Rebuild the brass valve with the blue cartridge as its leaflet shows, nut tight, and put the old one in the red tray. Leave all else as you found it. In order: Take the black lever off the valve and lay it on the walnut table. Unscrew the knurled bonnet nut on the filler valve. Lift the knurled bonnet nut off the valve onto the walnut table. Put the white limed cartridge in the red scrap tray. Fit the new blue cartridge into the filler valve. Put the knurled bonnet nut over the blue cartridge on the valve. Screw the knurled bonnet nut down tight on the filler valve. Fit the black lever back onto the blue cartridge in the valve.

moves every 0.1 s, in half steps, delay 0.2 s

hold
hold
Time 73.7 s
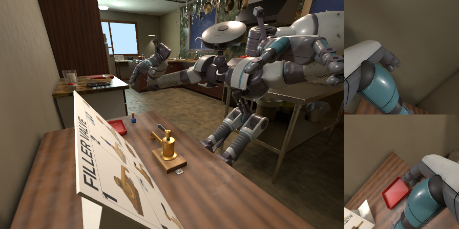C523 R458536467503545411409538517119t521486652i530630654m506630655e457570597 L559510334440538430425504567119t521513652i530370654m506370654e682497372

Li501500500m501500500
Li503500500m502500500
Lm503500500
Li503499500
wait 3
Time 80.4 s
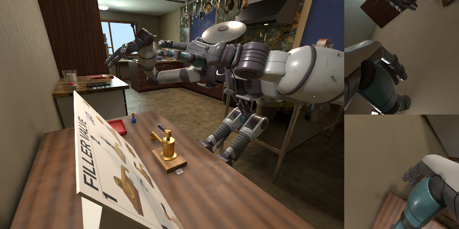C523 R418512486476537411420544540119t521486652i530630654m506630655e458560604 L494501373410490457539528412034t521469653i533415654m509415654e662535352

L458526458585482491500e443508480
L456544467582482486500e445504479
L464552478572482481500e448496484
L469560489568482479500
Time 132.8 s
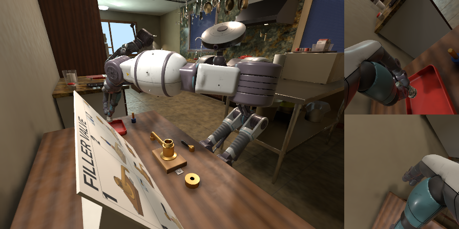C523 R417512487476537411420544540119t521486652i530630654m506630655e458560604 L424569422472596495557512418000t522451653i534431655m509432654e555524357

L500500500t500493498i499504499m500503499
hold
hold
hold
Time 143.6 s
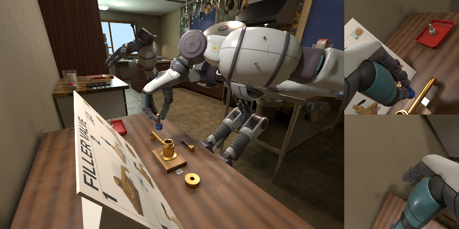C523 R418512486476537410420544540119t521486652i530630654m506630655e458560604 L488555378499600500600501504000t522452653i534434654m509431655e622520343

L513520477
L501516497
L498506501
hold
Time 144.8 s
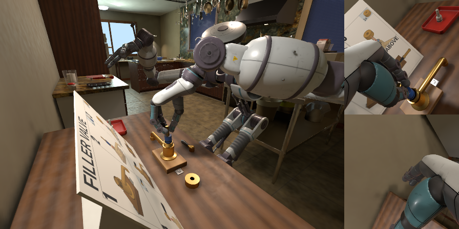C523 R417512486476537410420544540119t521486652i530630654m506630655e458560604 L495560366500600499600500504000t522452653i534434654m508432654e631527343

L501526502
L501516502t500496499i499502500m500503499
hold
L500504500t500495499
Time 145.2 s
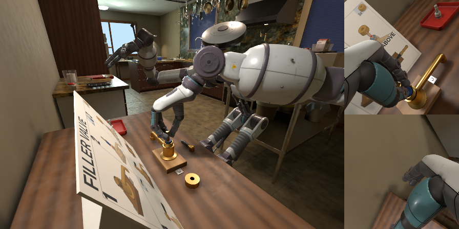C523 R417512486476537411420544540119t521486652i530630654m506630655e458560604 L495565366500600499600500504000t522452652i534435654m509432654e632529343

L500504500502500499500t500493498m500504499
Lt500492498i499503499
Lm500504498
Lm500504498
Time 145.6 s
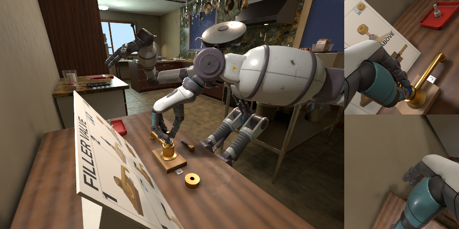C523 R418512486476537410420544540119t521486652i530630654m506630655e458560604 L495566367500600500600500504000t522453653i533435654m509432654e632529343

Lt500496498i500500499m500501498
Lt500502500i500494500m500496500
Lt499507500i501490500m500493500
L500504500t499508501i501490501m501493501
Li500493501m501494501
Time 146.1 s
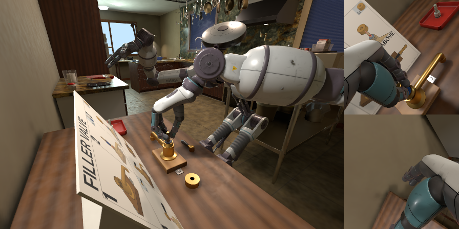C523 R418512486476537410420544540119t521486652i530630654m506630655e458560604 L495566367500600500600500504000t522453652i533434654m509431654e632529343

Lt500502500i500498500m500498500
hold
L500494500t500501500i500499500
L499466498t500505500i500496500m500496500
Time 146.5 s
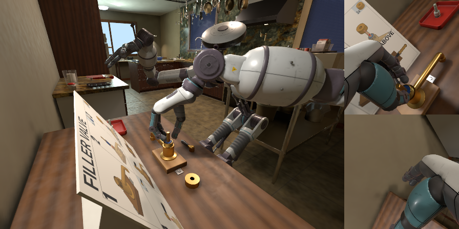C523 R417512486476537410420544540119t521486652i530630654m506630655e458560604 L495566367500600500600500504016t521460653i534424655m509424654e632529343

L503440493t500508500i500492500m500492500
L518440473500490500500t500510500i500490500m500490500e512486504
L537462447500478500500t500511500i500489500m500489500e538498506
L553484424500468500500t500512500i500489500m500489500e554508510
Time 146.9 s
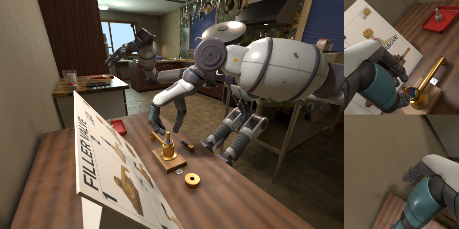C523 R417512486476537410420544540119t521486652i530630654m506630655e458560604 L496559365500600500600500504026t521465653i534419654m509418654e632528343

L561496411500464500500i500491500m500491500
L560506413500462500500i500495500
L554516421499462498500
L541544439499472498500
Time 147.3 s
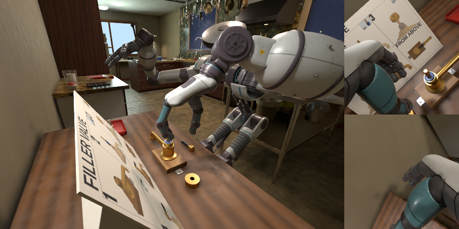C523 R418512486476537410420544540119t521486652i530630654m506630655e458560604 L506555350500600501596500526051t521478653i534406655m509406654e641529345

L531572456497484499500
L517596475497492499500
L506598491
L500568500
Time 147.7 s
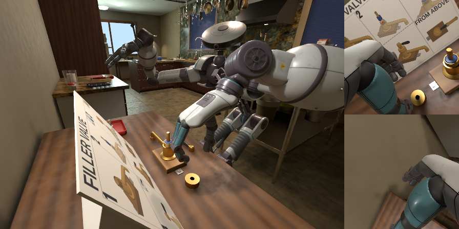C523 R417512487476537410420544540119t521486652i530630654m506630655e458560604 L514566339500600500590500543053t521479653i534405655m509405654e651534347

hold
hold
L501498502
L500504500
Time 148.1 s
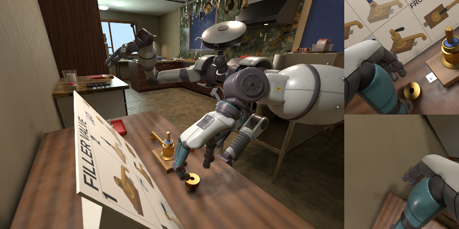C523 R417512486476537410420544540119t521486652i530630654m506630655e458560604 L514577338500600500590500543053t521479653i534405655m509405654e653536348

L495518503
L491532504t500498500i500502500m500501500
L489538505i500501500m500500501
L492536503t501493500i500503500m500502500
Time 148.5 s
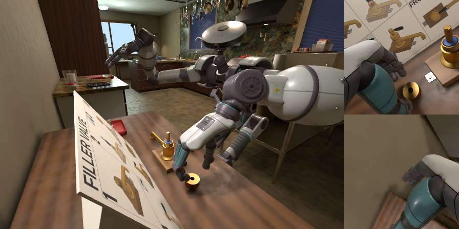C523 R418512486476537410420544540119t521486652i530630654m506630655e458560604 L514579339500600500590500543053t521479653i534405655m509405654e653537348

L497536502t500499500i500501500m500501500
L500532500t500498500i500501500m500502500
L501520502t500502500m500502500
L501508502
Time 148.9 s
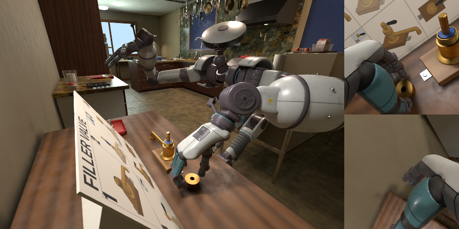C523 R417512486476537411420544540119t521486652i530630654m506630655e458560604 L513586339500600500590500543047t521475653i534407655m509406654e652537347

hold
L500500500t500499500i500502500m500502500
Lt500496500i500505500m500505500
hold
Lt500496500i500505500m500505500
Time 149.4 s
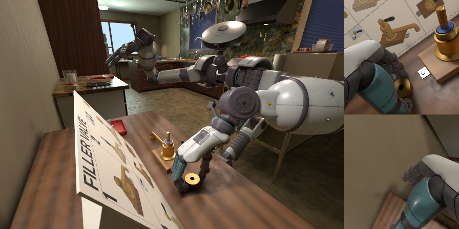C523 R417512486476537410420544540119t521486652i530630654m506630655e458560604 L513588339500600500590500543047t521475653i534408655m509409654e652538347

Lt500496500i500504500m500504500
Lt500501500i500501500m500501500
Lt501485497i499507499m500507498
Lt503470492i498514497m500513495
Lt503464489i498516496m499516494
Lt503470491i498515496m499514495
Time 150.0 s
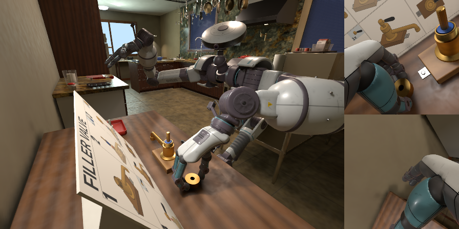C523 R417512486476537410420544540119t521486652i530630654m506630655e458560604 L513588339500600500590500543038t521472653i534413655m509413655e652538347

Lt502472492i498516496m499515495
Lt502475493i498514496m500514495
Lt502478494i499512497m500512496
L500498500t501482496i499510498m500510497
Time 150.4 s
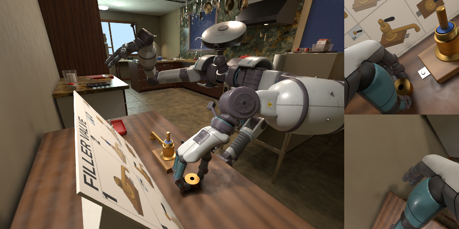C523 R417512486476537410420544540119t521486652i530630654m506630655e458560604 L513588339500600500590500543035t521470653i534414655m508414654e652538347

L500486500t501484496i499509498m500509497
L500466500500496500500t501485497m500508498
L500432500500474500500t501485497i499508498
Re500498500 L498402501500448500500e470472491
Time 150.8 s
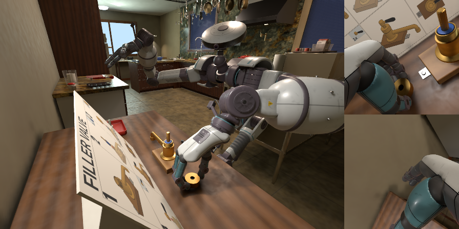C523 R417512486476537410420544540119t521486652i530630654m506630655e458560604 L513587339500600500590500543036t521470653i534414655m509414654e652538347

L496386505499432498500t501485497
L492380510499424498500t501486497i499507499m500507498
L474398534499420498500
L458434559498422497500
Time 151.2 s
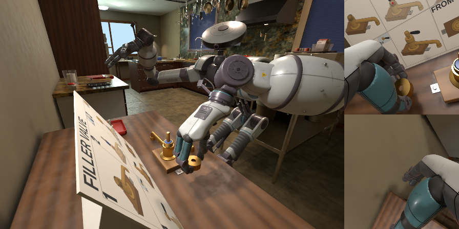C523 R418512486476537411420544540119t521486652i530630654m506630655e458560604 L513568339499600501569500572036t521471653i534415655m509414655e647534346

L442462579497426495500e344432488
L435486591497432495500t501487497i499506498e334436499
L435498594498436497500m500506498e336444510
L440508587498438497500t501488498e347448519
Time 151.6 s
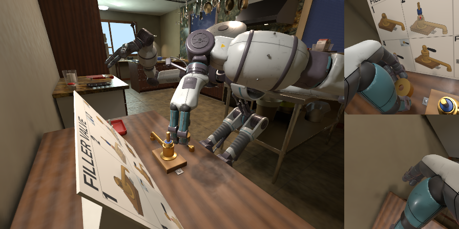C523 R417512486475537411420544540119t521486652i530630654m506630655e458560604 L504556352499600501524499597036t521471653i534414655m509414655e624523343

L460522555498450497500t502485497i499507499m500507498e389460521
L482536524498464497500t502482496i499509498m499509497e438474515
L499530503499482498500t502481496e476492507
Lt502482496e492496503
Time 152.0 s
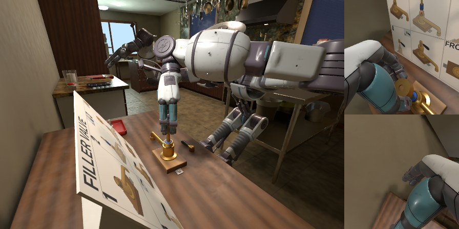C523 R417512487476537411420544540119t521486652i530630654m506630655e458560604 L494559366500600500486500599036t521471653i534414655m509414655e596513345

Lt502483496
L498500501500500500500
L498500501
L499502503
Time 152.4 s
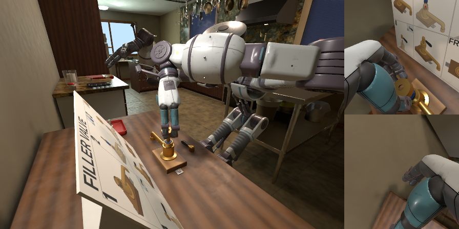C523 R418512486476537410420544540119t521486652i530630654m506630655e458560604 L494562366500600500481500598036t522471653i534415655m508415655e593511346

L501502504
L501508504
L501512502
L500510500
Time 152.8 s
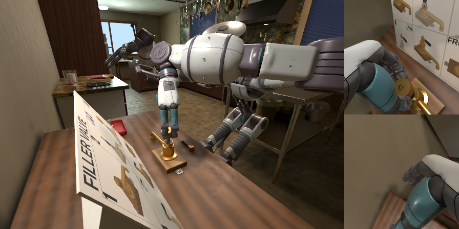C523 R417512486476537410420544540119t521486652i530630654m506630655e458560605 L494562367500600500480500598036t522471653i534415655m508415655e593512346

hold
hold
hold
L500516500
L500534500
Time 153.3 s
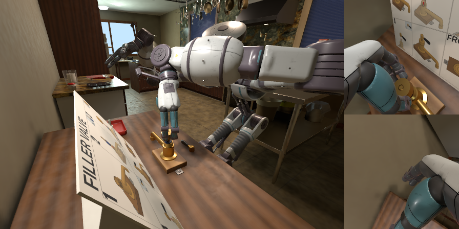C523 R417512486476537410420544540119t521486652i530630654m506630655e458560604 L494564367500600500480500598036t522471653i534414655m508415655e592512346

L502536499
L502524499500502500500t501485497i499508499m500507498e500504500
L502510499500514500500t501487498i499506499m501506498e515500497
L503502501500530500500t501489498e532504493
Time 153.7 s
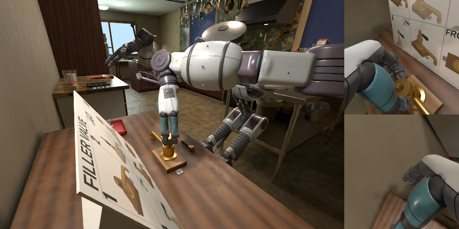C523 R417512486476537411420544540119t521486652i530630654m506630655e458560605 L494569367500600500481500598036t522471653i534414655m508415654e592515345

L502500499503562501500t500491498i499505498m500505498
L502502499503592501500t500493499i499505499m500505499e603520485
L503502501501608502500t500494499i499504499m500504499
L503502501502610503500t501491499i499505500m500505499
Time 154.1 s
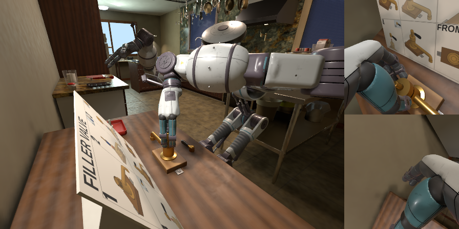C523 R417512486476537410420544540119t521486652i530630654m506630655e458559605 L494570366501600500502500600037t521471653i534414655m509414655e599516344

L502502499504606502500t501489498i499506499m500506498e615542496
L502502499504602502500t501490498
L502502499504594502500t500492499m500505499
L502502499504588502500i499505499
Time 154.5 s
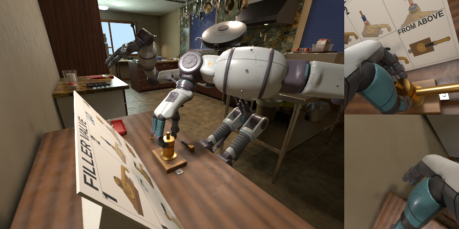C523 R418512486476537410420544540119t521486652i530630654m506630655e458560605 L495570366501600499570500571037t522471653i534413655m509414655e621522342

L502502499504584502500t500493499m500504499e538518503
L500502500504582502500t500493499i500504499
L500502500504580502500t500495499
L500502500504580499500i500503499m500503499e489502498
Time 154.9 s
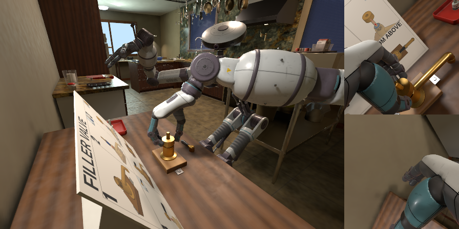C523 R417512486476537410420544540119t521486652i530630654m506630655e458560605 L495570366501600499599499516037t522471654i533414655m509414655e631528343

L500502500504580499500
L500502500503582501500i499504499
L500502500502586499500t500491498i499505499m500505498
L499500498502594499500t500490498i499506499e421496497
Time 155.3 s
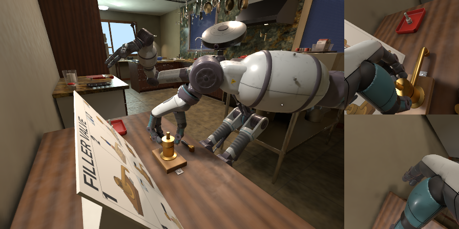C523 R418512486476537411420544540119t521486652i530630654m506630655e458560604 L495570366500600499592500461038t522471653i534413655m509414655e629528342

L499500498502600499500t501489498i499507499m500507498
L499500498502606499500t501487498e395488500
L497500499501610497500
L497498499498612497500t501489498e379486513
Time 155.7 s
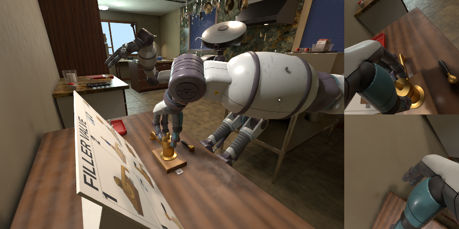C523 R417512486475537411420544540119t521486652i530630654m506630655e458560604 L495570366499600500550501413037t521471653i534414655m509414654e615528341

L497500499498610497500t500490498i499506499m500506498
L498498501498610497500t500492499i500505499m500505499e396490521
L498500501498600497500t500495499i500503499m500503499e411488521
L498498501498574497500t500499500i500501500m500501500e440472518
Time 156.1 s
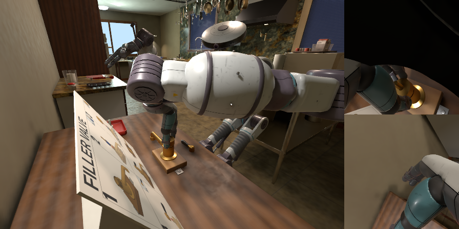C523 R417512486475537411420544540119t521486652i530630654m506630655e458559605 L494570366498600501475500403037t522471653i534414655m509414655e593527343

Re501500502 L499498498496538498500t499500500i500499500m500499500e470464513
L500498500496500498500t499500500m500499500
L502500499496464498500t499501500i499499500m500499500e519490497
L502500496497428499500m500498500
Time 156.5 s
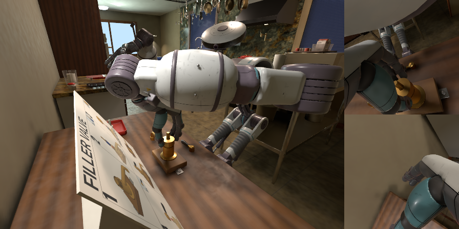C523 R417512486476537410420544540119t521486652i530630654m506630655e458560604 L494570366499600502430500429039t522472654i534412655m509413655e581523346

L502500496497402499500t500503500i500496500m500495500e579506481
L503500498500390500500t500505500i500494500m500494500e602508480
L504500499501388502500
L504500499499388503500i500498500e621508487
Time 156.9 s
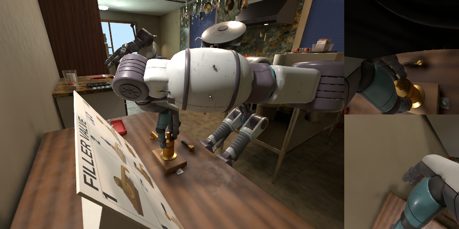C523 R417512486476537410420544540119t521486652i530630654m506630655e458560604 L494571366501600499465499406042t521473654i533411655m509411655e590522344

L502500499499388503500t500500499m500500499
L502498499501392504500
L503500501501398504500e605510503
L501500502501406504500
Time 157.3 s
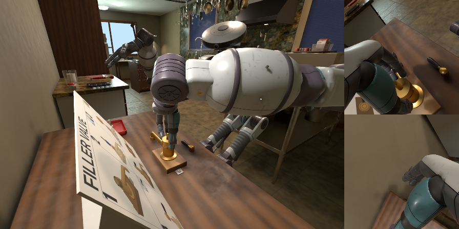C523 R418512486476537410420544540119t521486652i530630654m506630655e458560605 L494571366502600499541498409051t521478654i534406655m509406655e611523342

L501498502499412503500
L501498502499418503500
L501500502498420504500
L499500503498422504500e523514502
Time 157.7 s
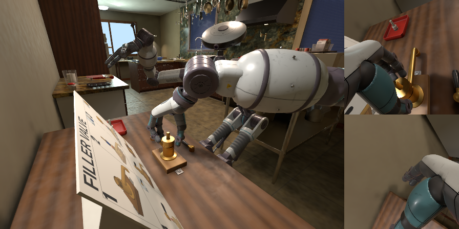C523 R418512486476537410420544540119t521486652i530630654m506630655e458560604 L495571366502600500589498454050t521477653i534406655m509407654e628525343

L498498501497422502500
L498500501498420501500e488514496
L498498501497418502500e475512495
L500500500496412501500
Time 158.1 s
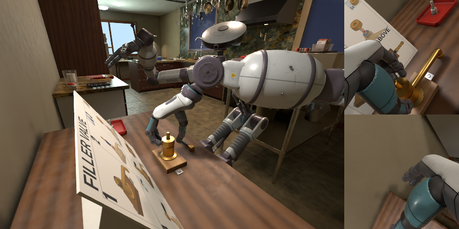C523 R418512486476537410420544540119t521486652i530630654m506630655e458560604 L495571366501600501600499507050t521477653i534406655m509407654e632527343

L498498501496406501500
L497496502497400499500
L497498502496394498500e394470499
L497496499494390499500t500497500i500505499m500503500
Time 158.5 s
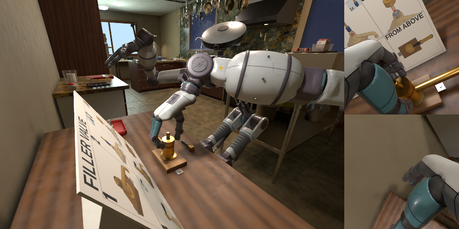C523 R418512486476537411420544540119t521486652i530630654m506630655e458560604 L495571366500600501578499563050t521477653i534406655m509407654e625527342

L497496502493388497500t500496500i500506499m500504500e373462512
L497498502495404496500i500506499m500504500e388464516
L498496501495432496500t500497500i500504500m500504500
Lt500497500i500499500m500504500
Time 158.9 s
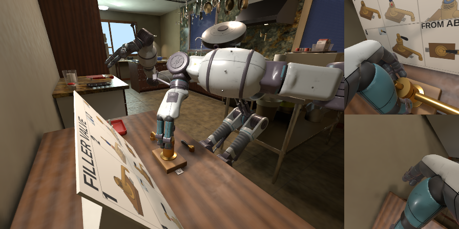C523 R417512486475537411420544540119t521486652i530630654m506630655e458560604 L495571366499600502513498599045t522475653i534410654m509409654e603522343

L502498499499504498500m500499500
L500498500499542498500t500497500m500499500e539500493
L500500500500578500500t501488498i499507499m500506498
L502500499501602502500t502474493i498515497m500514496e609522488
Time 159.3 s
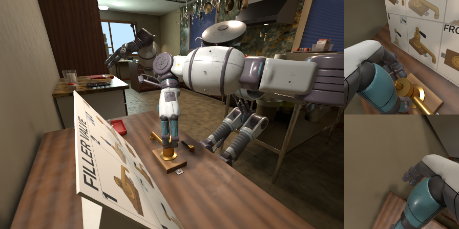C523 R417512486476537410420544540119t521486652i530630654m506630655e458559605 L494571366500600501486499599040t522472653i534411654m509412654e594519344

L503500498501612502500t503464487i498520495m499520493
L503500498502610503500t503467489i498517496m499517494e624534495
L503500498502604503500t502469490
L501500497505598504500t501473492i498514497m500515496
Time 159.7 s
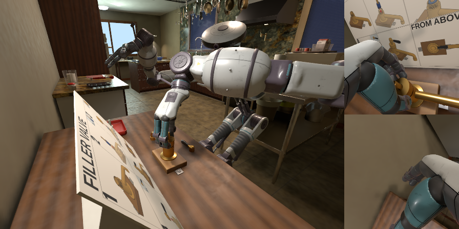C523 R418512486476537410420544540119t521486652i530630654m506630655e458560605 L494571367502600500548499588036t523469653i534413654m509413654e612523342

L501500497504590502500t500476493i499513497m501513496e568520505
L501500497504586502500t499480495i499511498m501511497
L501500497504584502500t498485496i499508498m501508497
L501502497504582502500t499487497i499506499m500507498
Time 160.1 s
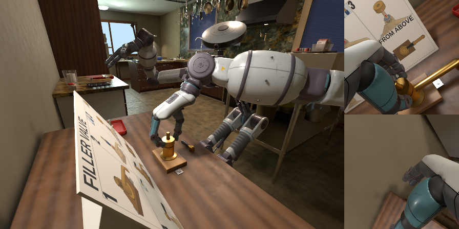C523 R418512486476537410420544540119t521486652i530630654m506630655e458560605 L495570366501600499593499537035t523469653i534414654m508413654e629528342

L501500497504582502500t499490498i499505499m500506499
Re499500498 L499500498503584501500t499489498e476500497
L499500498503586501500t499487497i499507499m500508498
L499500498503588501500
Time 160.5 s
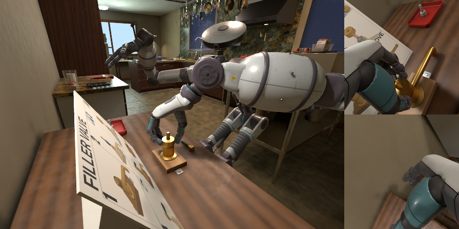C523 R418512487476537410420544540119t521486652i530630654m506630655e458560605 L495570366500600499598499480037t522470653i534413654m509413654e631530343

L499500498503592498500i499506499m500507498
L499500498503598498500t500488498e408494496
L497500499502606499500
L497498499502610499500e381490505
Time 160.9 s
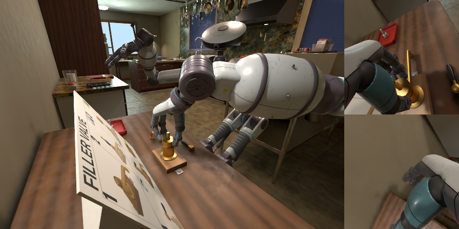C523 R418512486476537411420544540119t521486652i530630654m506630655e458560604 L495571366499600499569500427036t522470653i534414655m509413655e621531341

L496500501501612497500e378482511
L496498501498612497500t500489498i499505499m500506498
L497498502498612497500t500490498e389484521
L497498502498606497500t500492498i499504499m500505498e405478522
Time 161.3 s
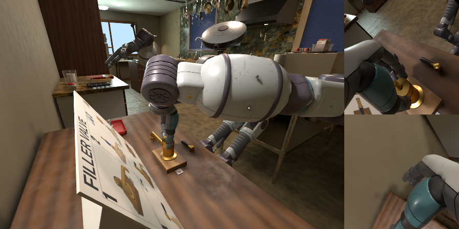C523 R418512486476537411420544540119t521486652i530630654m506630655e458560604 L495571366499600501500501400037t522470653i534414655m509413655e600529342

L497498502499582496500t500497500i500501500m500501500e429470520
L498498501498552497500t499500500i500499500m500499500e459464515
L498498501499526498500t499500500
Lt499501500i500499500m500499500
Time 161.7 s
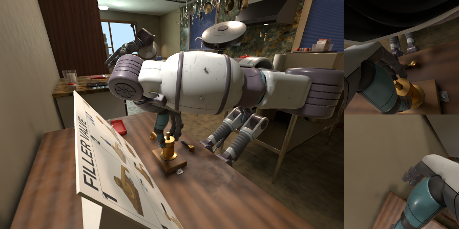C523 R417512486476537411420544540119t521486652i530630654m506630655e458560604 L494571366499600501435500424038t523471653i534413655m509413654e583525346

L500500500m500499500
Lt500503500i500497500m500497500
L500500500t499505500i500494500m500495500
Re498500501 L500500500500488500500i499495500e506494498
